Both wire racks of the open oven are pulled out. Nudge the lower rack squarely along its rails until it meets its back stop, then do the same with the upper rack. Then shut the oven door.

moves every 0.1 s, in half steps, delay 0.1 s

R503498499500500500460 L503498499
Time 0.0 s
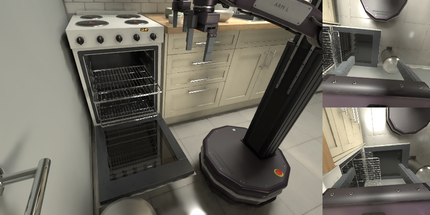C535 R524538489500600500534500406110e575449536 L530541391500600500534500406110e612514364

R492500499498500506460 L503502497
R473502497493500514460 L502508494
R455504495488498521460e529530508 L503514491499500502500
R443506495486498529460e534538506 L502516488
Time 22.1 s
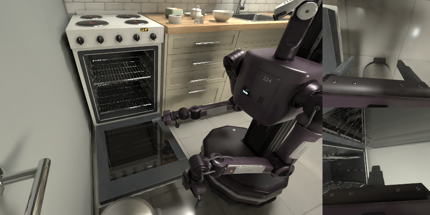C535 R493682460405532496504499400000e632641471 L537691344497600495537496407110e628646355

R593540476496476500500
R595538479496476500500
R598536485497476499500
R598536489496476497500
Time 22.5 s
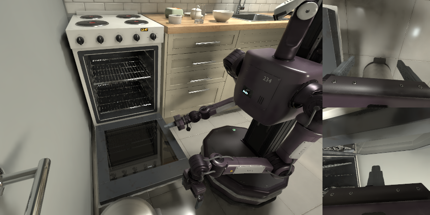C535 R514690455408532478522496402000e645632479 L537691344497600495537496407110e628646355

R596538490496476497500
R590548491496478497500
R580562494495478496500
R554580494496478493500
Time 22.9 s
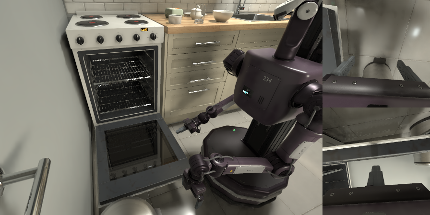C535 R534701453414534462538492408000e650626488 L537691344497600495537496407110e628646355

R524592494498480492500
R504584495499482494500
R501564497500488496500
R500532500499494498500
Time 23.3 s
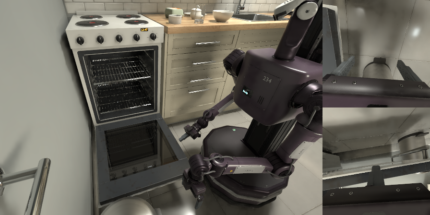C535 R537719453421537451549489414000e639632493 L537691344497600495537496407110e628646355

R500508500
R502500499
hold
hold
hold
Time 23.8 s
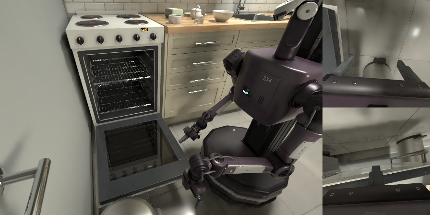C535 R537721453422537450550489414000e638632493 L537691344497600495537496407110e628646355

R499500498
hold
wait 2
R480502492501504502500
R459504486501506502500
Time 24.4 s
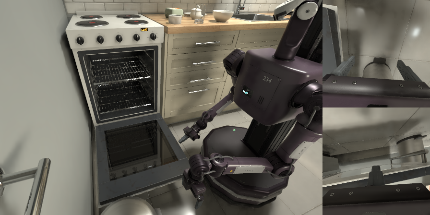C535 R537721452422537450549489414000e637633492 L537691344497600495537496407110e628646355

R447504481502508504500
R448502482504508503500
R456490485504508503500
R466474491503510505500
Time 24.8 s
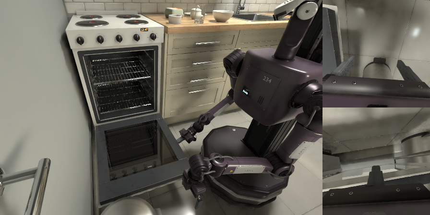C535 R525722448418536455545491411000e632638487 L537691344497600495537496407110e628646355

R479458495501510506500
R479438495498508510500 L502498499
R479418495498508513500
R480410497500510513500
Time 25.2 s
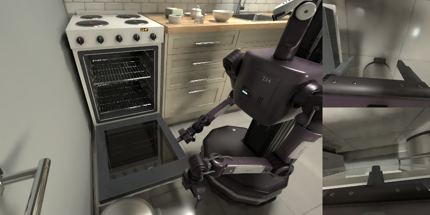C535 R524718448415536461539493408000e637636484 L537691344497600495537496407110e628646355

R479400500500512513500
R480390504501512515500
R478380509502514517500
R475376513504514516500
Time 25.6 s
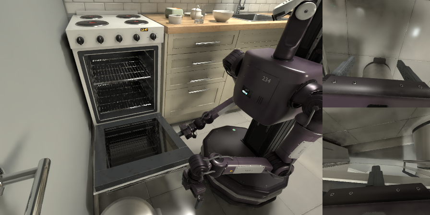C535 R523703451411533470530494405000e645631481 L537691344497600495537496407110e628646355

R475376518504514516500
R474376523504514516500
R505516493500496500510 L502498499
R509550479499490498505
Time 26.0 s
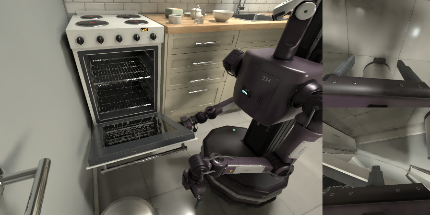C535 R520687456406528479521496402000e649629480 L537691344497600495537496407110e628646355

hold
hold
R503500501502498499500 L500498500
L500498500
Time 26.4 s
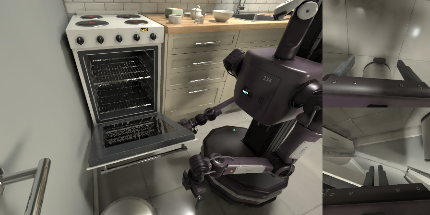C535 R522695453408531475524495403007e648630480 L537691344497600495537496407110e628646355

hold
hold
R497468477502498512500
R499456451501494520500
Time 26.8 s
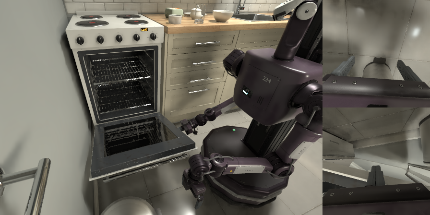C535 R523697453409533475525495403001e648630480 L537691344497600495537496407110e628646355

R503446428500490522500
R503440419501490527500
R504434417501488529500 L502498499
R506432418501488527500
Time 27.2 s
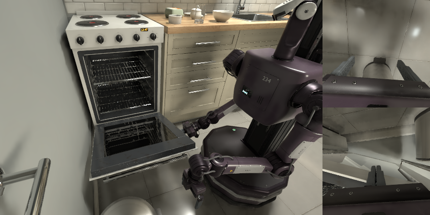C535 R526692440407520469531499405001e649630478 L537691344497600495537496407110e628646355

R509426423501490527500
R510424434500494525500
R507418453499498523500
R501412472499502519500
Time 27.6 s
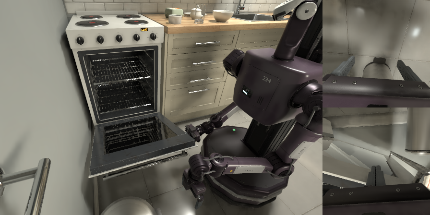C535 R529682426407505464536503407001e650629476 L537691344497600495537496407110e628646355

R496408488498504517500 L502498499
R494408501499508516500
R491408514499510514500
R490402523498512517500
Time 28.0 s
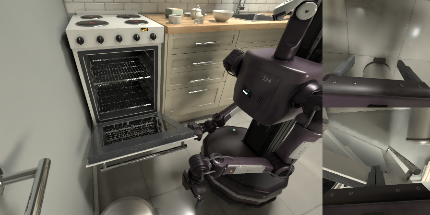C535 R529668426405497468531505405000e654625475 L537691344497600495537496407110e628646355

R487400532497512520500
R485408535498512517500
R485416540499512514500
R485416544498514517500
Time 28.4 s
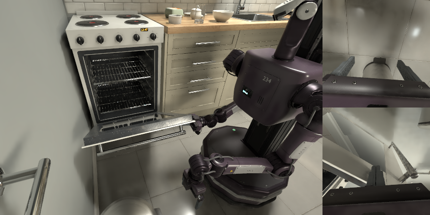C535 R527652433404487477523505403000e658622474 L537691344497600495537496407110e629646355

R485412549497514520500e503496505
R488414549497514520500e499498514
R489416551498514522500
R488416554498514522500
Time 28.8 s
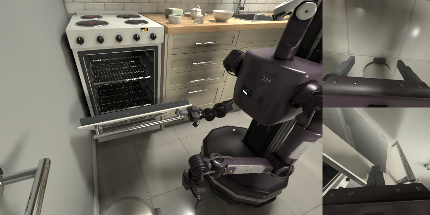C535 R523639443403480486513504401000e658621475 L537691344497600495537496407110e629646355

R487418557498516522500
R486420559498516522500
R485426562500516521500
R484428565500518521500
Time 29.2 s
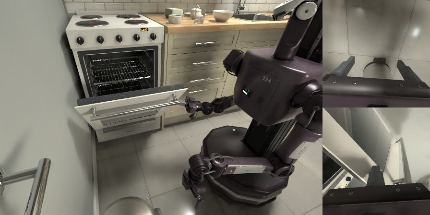C535 R519627454404472496504503400000e658621474 L537691344497600495537496407110e629646355

R484432567500518521500
R482436568499518519500e473526514
R483440570498518517500e469528519
R482442573499518516500
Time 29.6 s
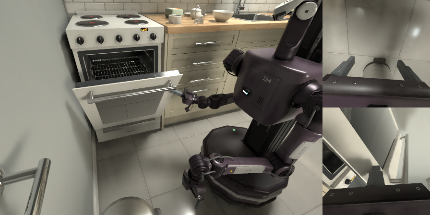C535 R515616467407463506492502400000e654625476 L537691344497600495537496407110e629646355

R481446576500518513500
R481450576497518511500
R479456576497518508500
R479460576497518506500
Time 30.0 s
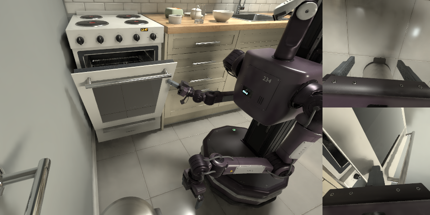C535 R510607481411458517482499402000e648631475 L537691344497600495537496407110e629646355

R477464577497518504500
R477470577496518502500
R477474580496518500500
R478478579496518500500
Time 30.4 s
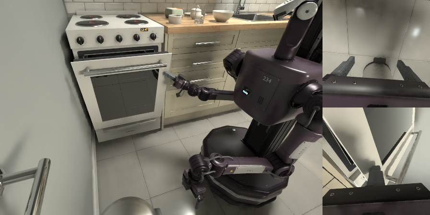C535 R505601497414457527471497404000e640636476 L537691344497600495537496407110e628646355

R481482571496516500500
R482488561497514499500
R483494554497512499500
R484498547496512497500
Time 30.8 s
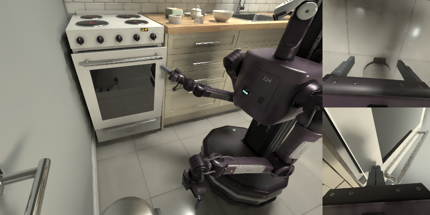C535 R501597511417458537462494408000e632640478 L537691344497600495537496407110e628646355

R487496543496510497500
R488496538497508499500 L500498500
R494498523497506499500
hold
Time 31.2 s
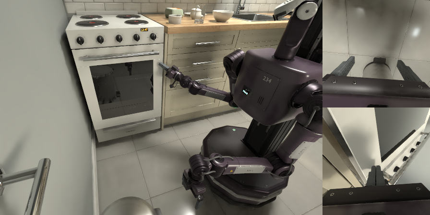C535 R498597519419460543456493411000e626642479 L537691344497600495537496407110e628646355

hold
R516504483
R532508463500500500540
R543512448500500500540
